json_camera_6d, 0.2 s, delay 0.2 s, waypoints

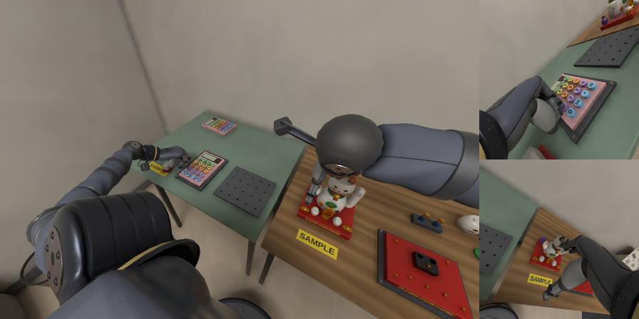R 195 60 415, 0 72 69, 67 -51 53, 96, tips 15 -12 123, 21 106 124, 4 106 125, -13 107 122, -28 104 102. L -241 33 780, 34 61 72, -81 57 -10, 0, tips 21 -44 80, 17 -47 124, 6 -44 75, -10 -40 66, -22 -39 60. Base. Camera 602, 0 -72 -69
{"right": {"position": [0.195, 0.060, 0.415], "rotation": [-0.740, -0.466, 0.486, 0.673, -0.512, 0.534], "gripper": 0.096, "thumb": [0.015, -0.012, 0.123], "index": [0.021, 0.106, 0.124], "middle": [0.004, 0.106, 0.125], "ring": [-0.013, 0.107, 0.122], "little": [-0.028, 0.104, 0.102]}, "left": {"position": [-0.241, 0.033, 0.780], "rotation": [0.471, 0.550, -0.689, -0.814, 0.572, -0.100], "gripper": 0.000, "thumb": [0.021, -0.044, 0.080], "index": [0.017, -0.047, 0.124], "middle": [0.006, -0.044, 0.075], "ring": [-0.010, -0.040, 0.066], "little": [-0.022, -0.039, 0.060]}, "base": [0.000, 0.000, 0.000]}

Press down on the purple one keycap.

{"right": {"position": [0.194, 0.059, 0.419], "rotation": [-0.740, -0.463, 0.488, 0.673, -0.510, 0.536], "gripper": 0.096, "thumb": [0.015, -0.012, 0.123], "index": [0.021, 0.106, 0.124], "middle": [0.004, 0.106, 0.125], "ring": [-0.013, 0.107, 0.122], "little": [-0.028, 0.104, 0.102]}, "left": {"position": [-0.234, 0.017, 0.785], "rotation": [0.471, 0.543, -0.695, -0.817, 0.565, -0.113], "gripper": 0.000, "thumb": [0.021, -0.044, 0.080], "index": [0.017, -0.047, 0.125], "middle": [0.006, -0.044, 0.074], "ring": [-0.010, -0.040, 0.066], "little": [-0.022, -0.038, 0.061]}, "base": [0.000, 0.000, 0.000]}
